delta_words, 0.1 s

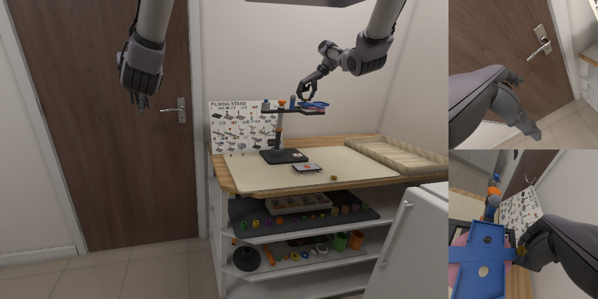R 423 168 1098, 1 100 -1, -95 1 33, 18, tips 14 29 124, 22 62 126, 5 62 124, -11 40 61, -27 37 56. L -368 199 957, 0 100 0, 19 0 -98, 96, tips 15 12 123, 26 -105 124, 5 -106 125, -16 -106 122, -40 -102 103. Base. Camera 471, 0 38 92, 100 -1 0

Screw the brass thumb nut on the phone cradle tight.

R left 1 away 1 tipaway 1 cw 27 close 15t502511497i499493498m500497499r500501497l500500498 L right 0 B500500500
